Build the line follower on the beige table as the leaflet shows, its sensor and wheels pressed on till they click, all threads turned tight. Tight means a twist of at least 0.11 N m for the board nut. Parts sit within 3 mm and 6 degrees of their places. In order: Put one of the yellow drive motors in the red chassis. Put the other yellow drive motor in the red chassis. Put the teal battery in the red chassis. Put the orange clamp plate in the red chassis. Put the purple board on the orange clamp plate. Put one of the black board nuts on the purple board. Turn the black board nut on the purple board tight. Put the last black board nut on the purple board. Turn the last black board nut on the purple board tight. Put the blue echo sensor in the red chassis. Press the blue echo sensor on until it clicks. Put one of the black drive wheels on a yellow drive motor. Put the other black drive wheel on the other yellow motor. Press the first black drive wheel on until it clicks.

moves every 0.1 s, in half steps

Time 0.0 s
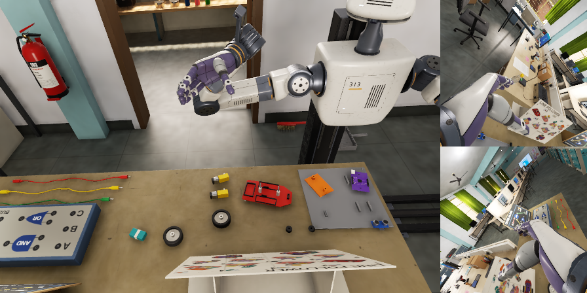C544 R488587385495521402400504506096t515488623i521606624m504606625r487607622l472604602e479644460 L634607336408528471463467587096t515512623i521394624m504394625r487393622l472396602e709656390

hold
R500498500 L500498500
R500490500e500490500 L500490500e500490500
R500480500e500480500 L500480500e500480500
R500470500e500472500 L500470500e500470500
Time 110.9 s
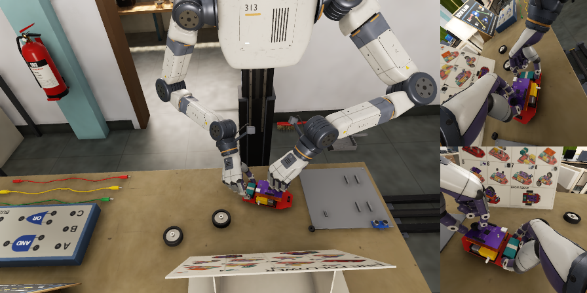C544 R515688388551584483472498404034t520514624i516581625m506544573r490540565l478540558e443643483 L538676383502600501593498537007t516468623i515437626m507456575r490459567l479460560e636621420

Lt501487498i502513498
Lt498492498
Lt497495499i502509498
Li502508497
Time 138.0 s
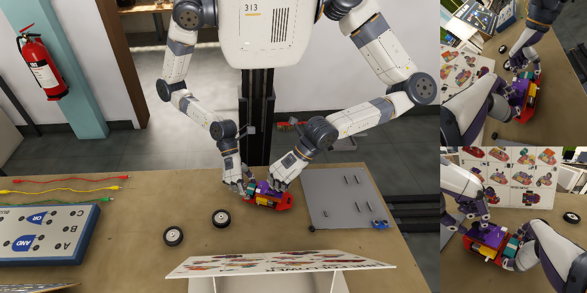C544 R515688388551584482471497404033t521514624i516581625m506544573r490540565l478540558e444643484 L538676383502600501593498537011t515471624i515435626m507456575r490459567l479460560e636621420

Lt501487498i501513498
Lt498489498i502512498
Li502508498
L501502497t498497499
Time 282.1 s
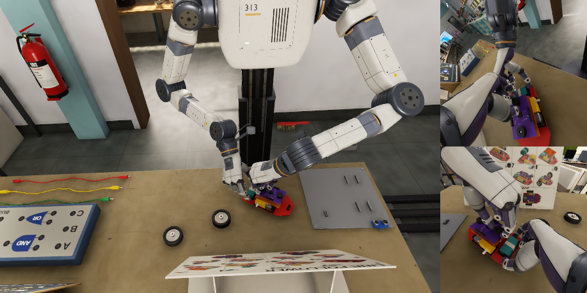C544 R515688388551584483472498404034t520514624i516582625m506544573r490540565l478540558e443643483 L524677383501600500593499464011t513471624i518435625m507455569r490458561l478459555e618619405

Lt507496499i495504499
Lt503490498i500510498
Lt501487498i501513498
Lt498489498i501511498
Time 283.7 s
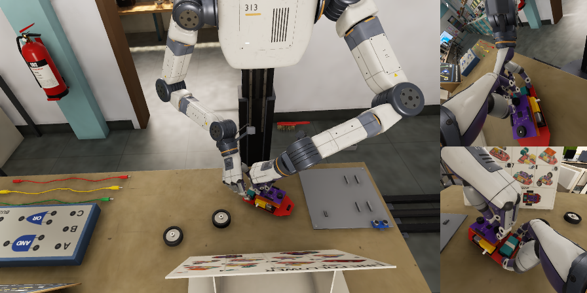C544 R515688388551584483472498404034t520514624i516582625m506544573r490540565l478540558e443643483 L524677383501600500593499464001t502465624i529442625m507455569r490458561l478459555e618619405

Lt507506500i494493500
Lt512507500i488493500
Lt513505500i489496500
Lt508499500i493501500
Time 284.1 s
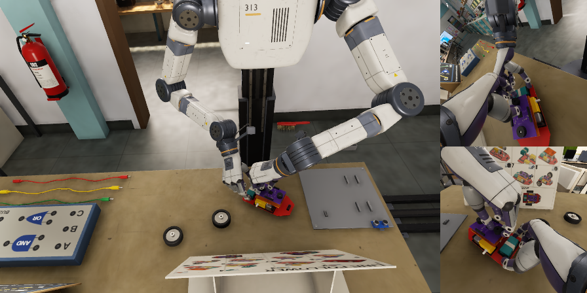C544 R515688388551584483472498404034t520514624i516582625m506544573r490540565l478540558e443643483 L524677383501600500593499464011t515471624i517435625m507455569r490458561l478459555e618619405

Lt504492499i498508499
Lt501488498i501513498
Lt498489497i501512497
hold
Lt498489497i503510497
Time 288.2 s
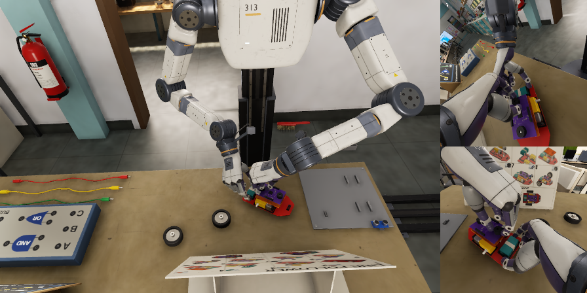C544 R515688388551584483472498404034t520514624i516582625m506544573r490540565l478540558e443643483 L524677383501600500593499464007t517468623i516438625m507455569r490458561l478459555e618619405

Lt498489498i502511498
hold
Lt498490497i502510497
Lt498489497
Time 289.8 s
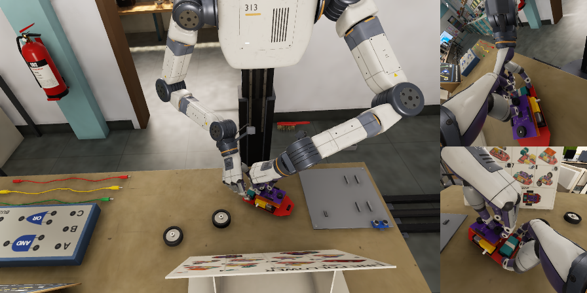C544 R515688388551584483472498404034t520514624i516582625m506544573r490540565l478540558e443643483 L524677383501600500593499464011t511471624i520435625m507455569r490458561l478459555e618619405

Lt506498499i495502500
Lt503493498i499507499
Lt501488498i501512498
Lt501488498i502512498
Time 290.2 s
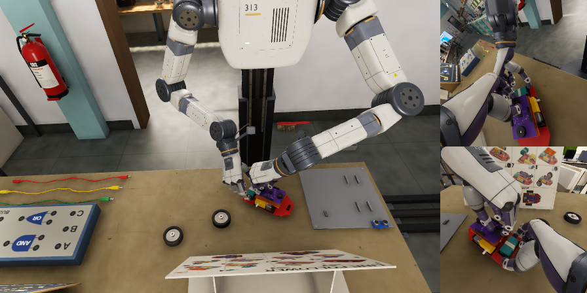C544 R515688388551584483472498404034t520514624i516582625m506544573r490540565l478540558e443643483 L525677383501600500593499464006t517468623i516439625m507455569r490458561l478459555e618619405

Lt498490498
Lt498490497i502510497
hold
Lt498490497
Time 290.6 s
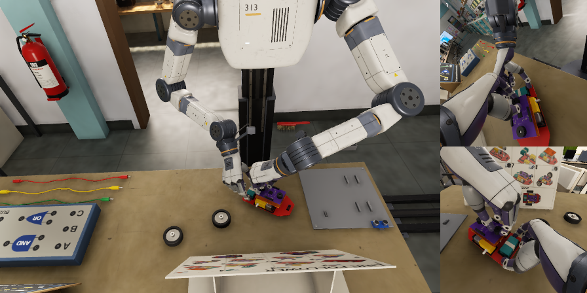C544 R515688388551584483472498404034t520514624i516582625m506544573r490540565l478540558e443643483 L525677383501600500593499464005t516467624i516440625m507455569r490458561l478459555e618619405

hold
hold
hold
Lt499489497i502510497
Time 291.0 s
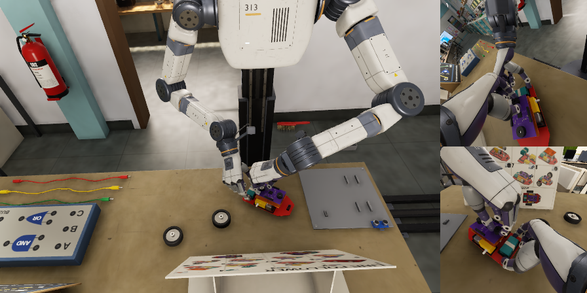C544 R515688388551584483472498404034t520514624i516583625m506544573r490540565l478540558e443643483 L525677383501600500593499464005t515467624i517440625m507455569r490458561l478459555e618619405

hold
Lt499502500i501498500
Lt499504500i500495500
hold
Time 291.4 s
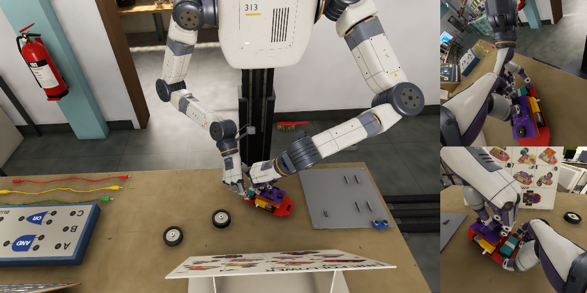C544 R515688388551584483472498404034t520514624i516582625m506544573r490540565l478540558e443643483 L525677383501600500593499464007t514469624i518438625m507455569r490458561l478459555e618619405

Lt501503500i499497500
Lt503502500i498498500
Li497499500
Lt502499500i498501500
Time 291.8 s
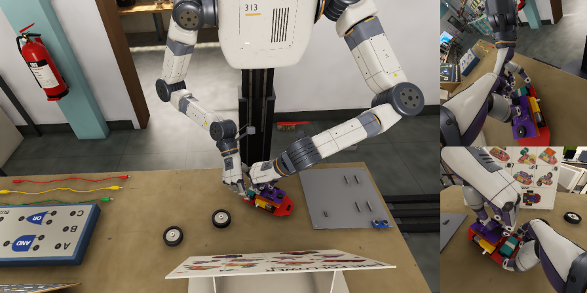C544 R515688388551584483472498404034t520514624i516582625m506544573r490540565l478540558e443643483 L525677383501600500593499464012t516472624i516434625m507455569r490458561l478459555e618619405

Lt501495499i499505499
Lt501489498i501511498
Lt501487497i502513497
Lt498489498
Li502510497
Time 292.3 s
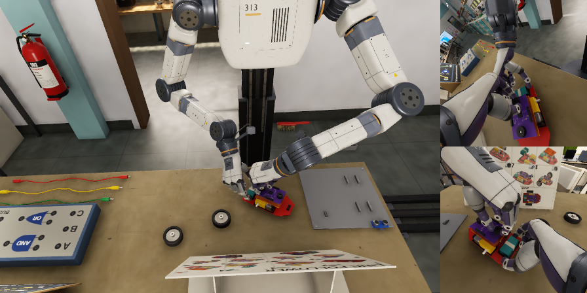C544 R515688388551584483472498404034t520514624i516582625m506544573r490540565l478540558e443643483 L525677383501600500593499464005t516467624i516439625m507455569r490458561l478459555e618619405

hold
hold
Li501510497
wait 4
Lt500501500i501499500
Lt500504500i501496500
Lt500505500
Li500497500
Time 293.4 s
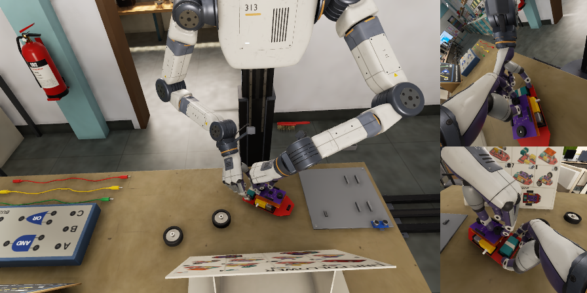C544 R515688388551584483472498404034t520514624i516582625m506544573r490540565l478540558e443643483 L525677383501600500593499464010t516471624i517436625m507455569r490458561l478459555e618619405

Lt501502500i499498500
Li498499500
hold
Lt501497499i500503499
Lt500491499i501508499
Lt501487498i502513498
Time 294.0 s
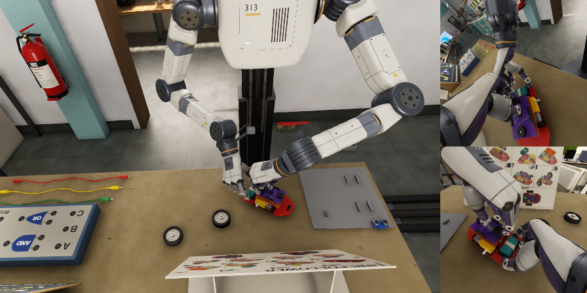C544 R515688388551584483472498404034t520514624i516582625m506544573r490540565l478540558e443643483 L524677383501600500593499464006t517468624i516438625m507455569r490458561l478459555e618619405

Lt498488498i502512498
Lt498490497
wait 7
Lt501490497
Lt501495498i500505498
Lt500502499i499498499
Lt500505500i499495500
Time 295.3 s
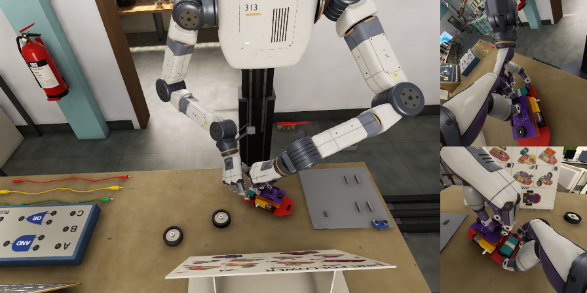C544 R515688388551584483472498404034t520514624i516582625m506544573r490540565l478540558e443643483 L525677383501600500593499464005t516467624i516439625m507455569r490458561l478459555e618619405

hold
hold
hold
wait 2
Lt499500500m500501504r500501503l500500501
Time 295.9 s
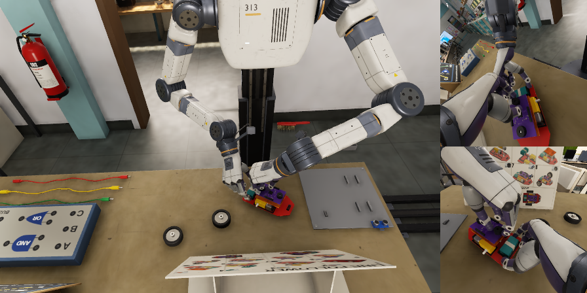C544 R515688388551584483472498404034t520514624i516582625m506544573r490540565l478540558e443643483 L525677383501600500593499464012t516472624i515435625m507455569r490458561l478459555e618619405

Lr500502504l501502503
Lt499499501i500502500m499501504r500502505l501502504
Lt499496501i500505500r500501503
Lt500496500
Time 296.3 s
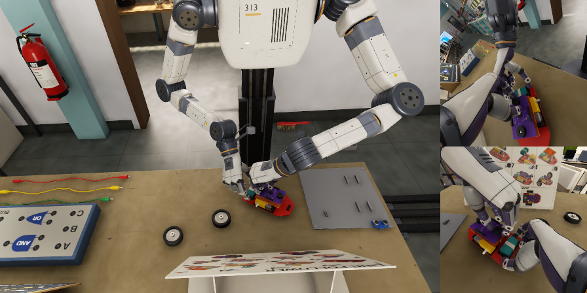C544 R515688388551584483472498404034t520514624i516582625m506544573r490540565l478540558e443643483 L524677383501600500593499464008t515470625i515437626m506456574r490460566l479461559e618619405

Lt500494500i500505500
Lt500494500i500501500
Lt500497499i500504499
Lt500493497i501508497m500500498r500500498l500499499
Lt501492497i502510497m500500497r500500497l501500497
Lt501491497i502510497
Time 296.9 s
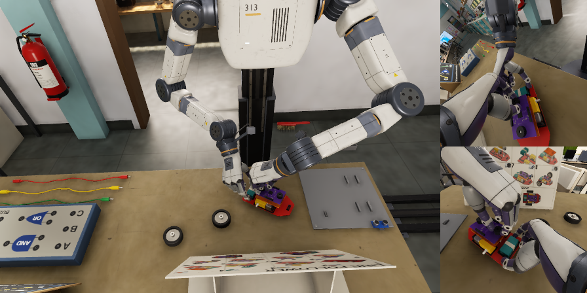C544 R515688388551584483472498404034t520514624i516582625m506544573r490540565l478540558e443643483 L524677383501600500593499464005t515468624i516439625m506456572r490460565l479461558e618619405

Lm500500497r500500497l501499497
Lm500500497r500500497l501500497
Lm500500497
Lt500493498i500507498m500500497r500500497l500500498
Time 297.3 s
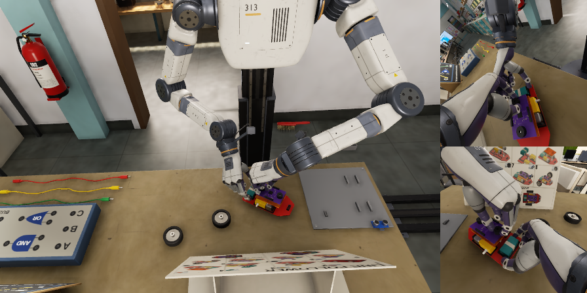C544 R515688388551584483472498404034t520514624i516582625m506544573r490540565l478540558e443643483 L524677383501600500593499464005t515467624i516439625m506456569r490460561l480461554e618619405

Lt500496499i500505499m500500497
Lr500499499l499499500
Lr499498500
Lm500500501
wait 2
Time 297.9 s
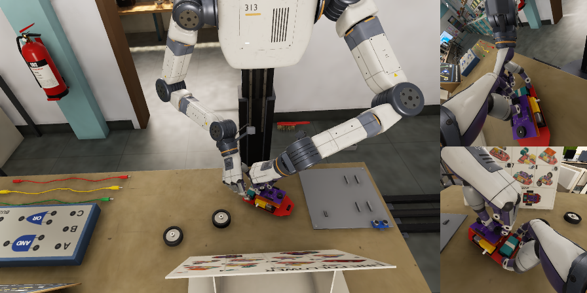C544 R515688388551584483472498404034t520514624i516582625m506544573r490540565l478540558e443643483 L524677383501600500593499464005t515468624i515439626m506456568r490458560l478460554e618619405

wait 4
Lt501493498i501507498m500500501r500500501l500500501
Lt500503500i500497500m500500502r500500502l500500502
Lt500505500i500495500m500500503r500500503
Lm500500503l501500502
Lt501503500i499497500m500500503r500500502
Lr500500502l501501502
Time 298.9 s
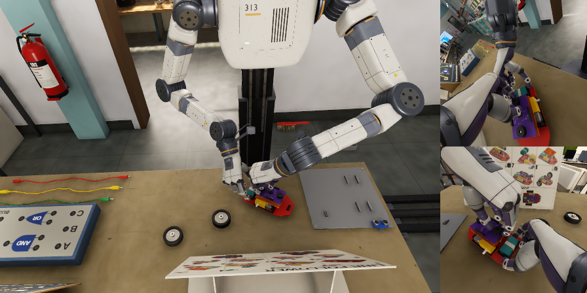C544 R515688388551584483472498404034t520514624i516582625m506544573r490540565l478540558e443643483 L525677383501600500593499464013t516473624i515434626m506456572r490459563l479460557e618619405

Lm500500502
Lt501496500i500504500r500500502
Lt501491499i501509499l500500501
Lt501487498i502513498m500499501
Lt498489498i502512498
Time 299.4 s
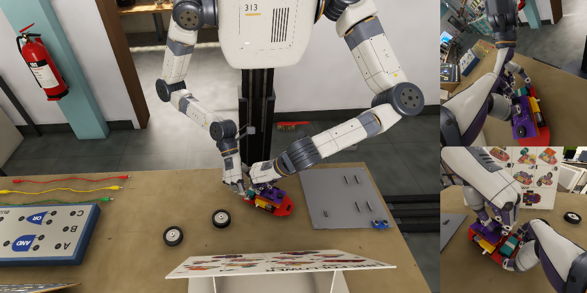C544 R515688388551584483472498404034t520514624i516582625m506544573r490540565l478540558e443643483 L525677383501600500593499464005t517467624i515439626m506456573r490459565l478461559e618619405

Li502511497
Lt497490498m500500501r500500501l500500501
Lt497490497i503511496
Lt496489497i504511497
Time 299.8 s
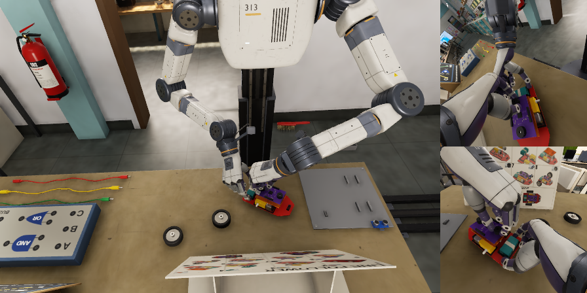C544 R515688388551584483472498404034t520514624i516583625m506544573r490540565l478540558e443643483 L524677383501600500593499464005t515467625i516440626m506455574r490459566l478461559e618619405

Lt496488497i505511497
Lt496487498i503512497
Lt498487498i502512497
Lt500487498
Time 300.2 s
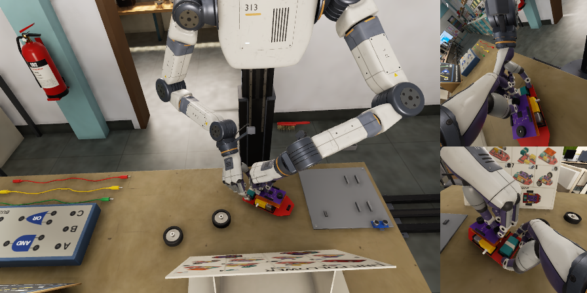C544 R515688388551584483472498404034t520514624i516583625m506544573r490540565l478540558e443643483 L525677383501600500593499464001t507465625i523443626m506455574r490459566l478461560e618619405

Lt496497499i503502499
Lt495500500i504498500
Lt495502500i505497500
Lt499503500i502495500
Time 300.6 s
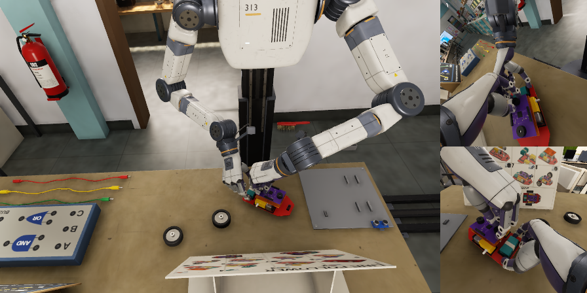C544 R515688388551584483472498404034t520514624i516582625m506544573r490540565l478540558e443643483 L525677383501600500593499464001t502465625i528443626m506455574r490459566l478461560e618619405

Lt505506500i496494500
Lt511507500i489493500
Lt514506499i487495500
Lt510501499i491499500
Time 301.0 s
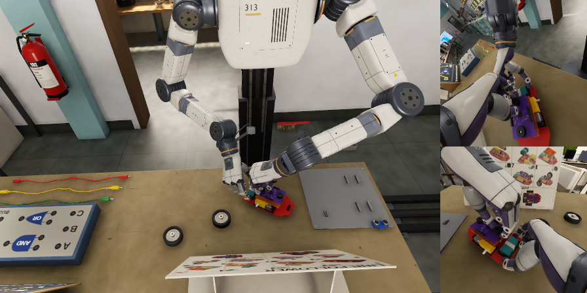C544 R515688388551584483472498404034t520514624i516582625m506544573r490540565l478540558e443643483 L524677383501600500593499464011t511471625i519435626m506455574r490459566l478461560e618619405

Lt505495499i496506499
Lt501489498i500511498
Lt501488498i502513498
Lt498490498i502511498
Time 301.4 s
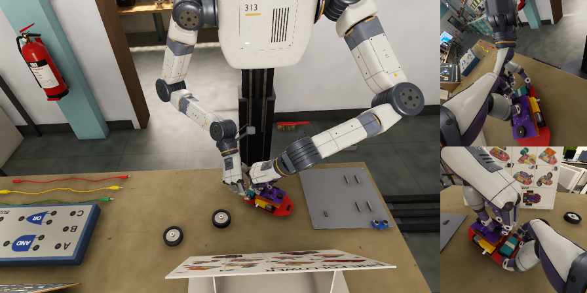C544 R515688388551584483472498404034t520514624i516582625m506544573r490540565l478540558e443643483 L524677383501600500593499464005t516467624i515439626m506455574r490459566l478461560e618619405

Li502510497
Lt497490497i503510496
Lt497489497i504511496
Lt497488498i504511497
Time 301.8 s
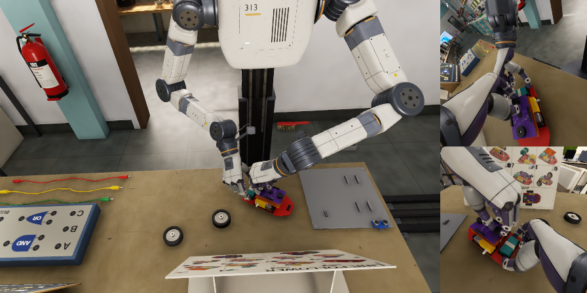C544 R515688388551584483472498404034t520514624i516582625m506544573r490540565l478540558e443643483 L525677383501600500593499464005t513467624i518440626m506455574r490459566l478461560e618619405

Lt497487498i503511497
Li502512497
Lt500487498
Li500511497
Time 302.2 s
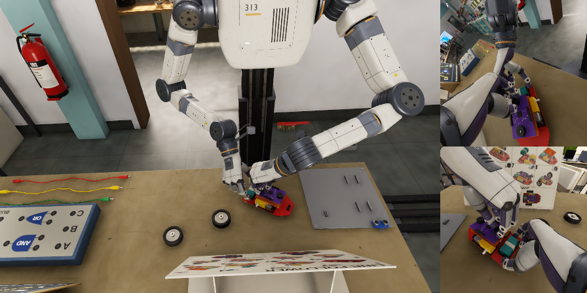C544 R515688388551584483472498404034t520514624i516583625m506544573r490540565l478540558e443643483 L525677383501600500593499464001t507465625i523443626m506455574r490459566l478461560e618619405

Lt496499500i504500500
Lt494501499i505497500
Lt496502499i504496500
Lt501505499i498494500
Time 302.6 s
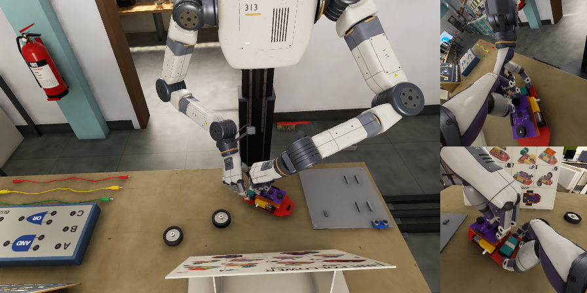C544 R515688388551584483472498404034t520514624i516582625m506544573r490540565l478540558e443643483 L525677383501600500593499464001t501464624i528442626m506455574r490459566l478461560e618619405

Lt509507500i492493500
Lt513507500i487494500
Lt512503500i490497500
Lt507498499i494503499
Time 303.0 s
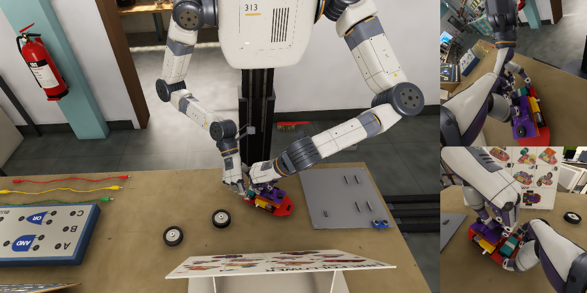C544 R515688388551584483472498404034t520514624i516582625m506544573r490540565l478540558e443643483 L524677383501600500593499464011t513471624i517435626m506455574r490459566l478461560e618619405

Lt503491499i499509499
Lt501488498i501513498
Lt499490498i502511498
Lt498490498
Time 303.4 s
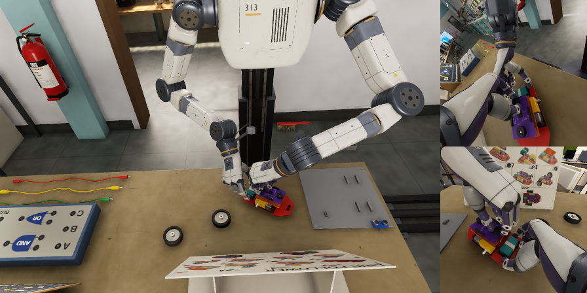C544 R515688388551584483472498404034t520514624i516582625m506544573r490540565l478540558e443643483 L524677383501600500593499464005t516467624i515439626m506455574r490459566l478461560e618619405

Lt498490498i503510497
Lt497489497
Lt497489497i504511496
Lt497488497i504512496
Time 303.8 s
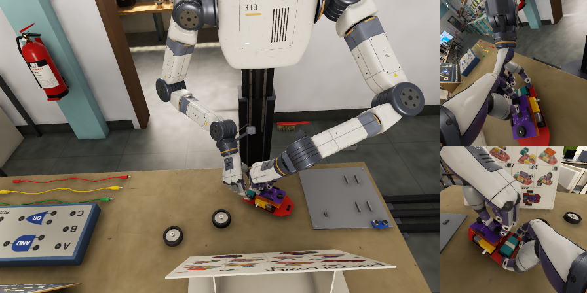C544 R515688388551584483472498404034t520514624i516582625m506544573r490540565l478540558e443643483 L525677383501600500593499464004t512467624i518440626m506455574r490459566l478461560e618619405

Lt498487498i504512497
Lt499487498i502512497
Lt500487498
Lt496498500i502500500
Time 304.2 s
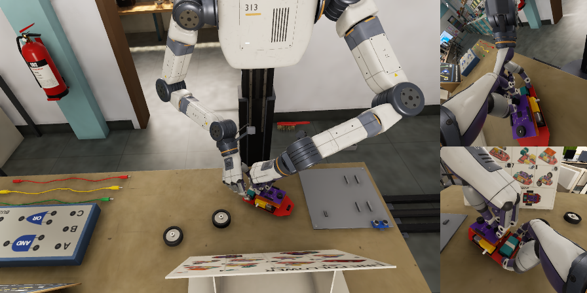C544 R515688388551584483472498404034t520514624i516582625m506544573r490540565l478540558e443643483 L525677383501600500593499464000t506464624i525444626m506455574r490459566l478461560e618619405

Lt495501500i504497500
Li505496500
Lt499504500i501495500
Lt506507500i494493500
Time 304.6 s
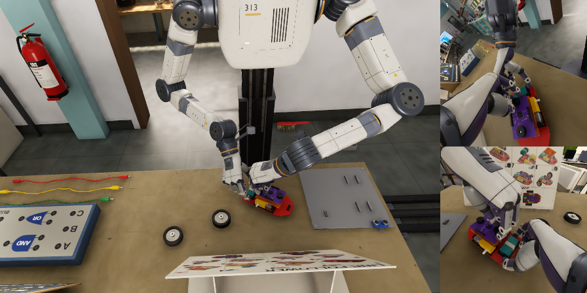C544 R515688388551584483472498404034t520514624i516582625m506544573r490540565l478540558e443643483 L524677383501600500593499464002t501465625i529441626m506455574r490459566l478461560e618619405

Lt512507500i488494500
Lt514505499i488495500
Lt510500499i493501500
Lt505494499i498507499
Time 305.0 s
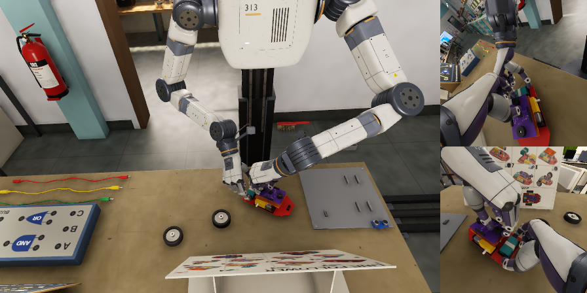C544 R515688388551584483472498404034t520514624i516582625m506544573r490540565l478540558e443643483 L524677383501600500593499464012t515471624i516434626m506455574r490459566l478461560e618619405

Lt501488498i501513498
Lt498488498i502512498
hold
Lt497490498i502510497
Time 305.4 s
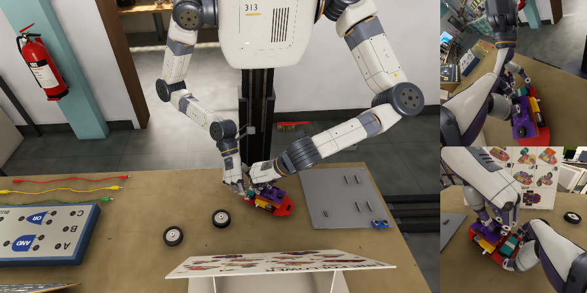C544 R515688388551584483472498404034t520514624i516582625m506544573r490540565l478540558e443643483 L525677383501600500593499464005t515467624i516439626m506455574r490459566l478461560e618619405

Lt497490497i502510496
Lt497489497i503511496
Lt497488497i504511496
Lt497487498i504512497
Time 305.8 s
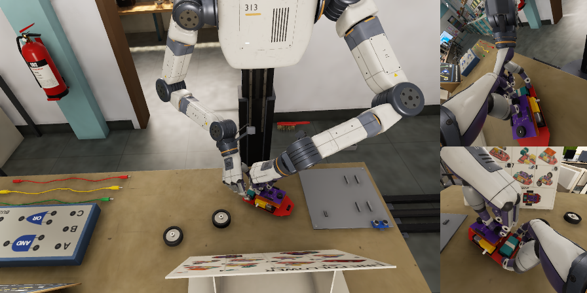C544 R515688388551584483472498404034t520514624i516582625m506544573r490540565l478540558e443643483 L525677383501600500593499464004t512467624i519440626m506455574r490459566l478461560e618619405

Lt498487498
Lt499487498i501511497
Lt496497499i503501500
Lt495499499i504499500
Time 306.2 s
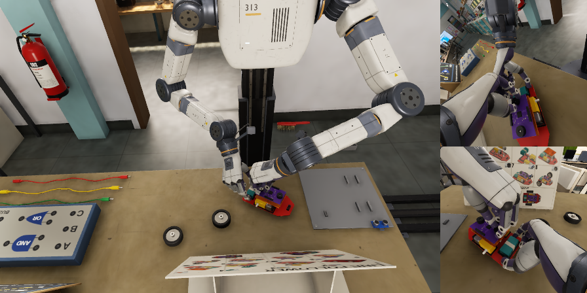C544 R515688388551584483472498404034t520514624i516582625m506544573r490540565l478540558e443643483 L525677383501600500593499464000t505464625i525444626m506455574r490459566l478461560e618619405

Lt495501499i505497500
Lt497503500i502496500
Lt503506500i497494500
Lt510507500i490493500
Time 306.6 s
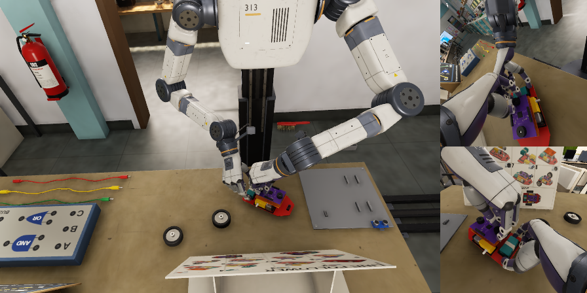C544 R515688388551584483472498404034t520514624i516582625m506544573r490540565l478540558e443643483 L524677383501600500593499464004t502466624i528440626m506455574r490459566l478461560e618619405

Lt514506500i487494500
Lt511502500i490498500
Lt506496499i495505499
Lt502490498i500511498
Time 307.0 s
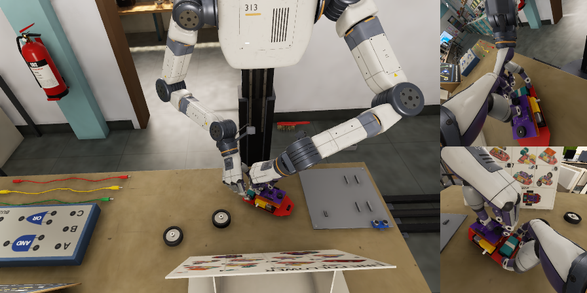C544 R515688388551584483472498404034t520514624i516582625m506544573r490540565l478540558e443643483 L524677383501600500593499464010t515471624i515436626m506455574r490459566l478461560e618619405

Lt501487498i502513498
Lt499490498i502511498
Lt498490498
Lt497490497i502510497
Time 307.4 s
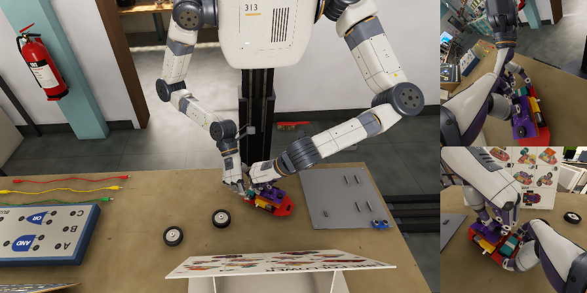C544 R515688388551584483472498404034t520514624i516582625m506544573r490540565l478540558e443643483 L524677383501600500593499464005t515467624i516440626m506455574r490459566l478461560e618619405

Lt497489497i503511496
Lt497488497i504511496
Lt497487498i504511497
Lt498487498i504512497
